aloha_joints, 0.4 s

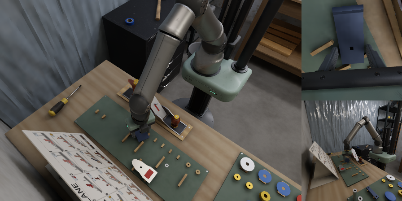R joints 9 36 9 102 -8 42 120, 561 -22 849, 0 0 -100, -90 43 0, 59. Torso joints 481. Base. Camera 846 237 1639, -46 -34 -82, -62 78 3
[0.164, 0.635, 0.159, 1.788, -0.141, 0.726, 2.089, 0.53, 0.481, 0.000, 0.000, 0.000]

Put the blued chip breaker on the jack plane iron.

[0.163, 0.636, 0.159, 1.787, -0.141, 0.727, 2.089, 0.51, 0.481, 0.000, 0.000, 0.000]
